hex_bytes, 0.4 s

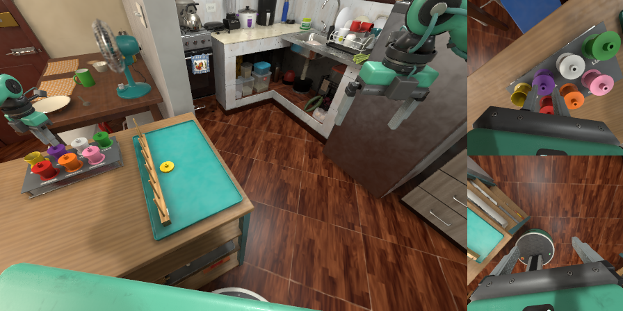R 307 252 351, 0 100 0, 99 0 -13, 110. L -676 457 505, 0 100 -1, 97 0 -26, 30. Base. Camera 577, 0 72 69, 100 0 0

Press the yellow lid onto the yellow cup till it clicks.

7FC8047FF8008008000008AAB875F97FC83D924BA5800800800
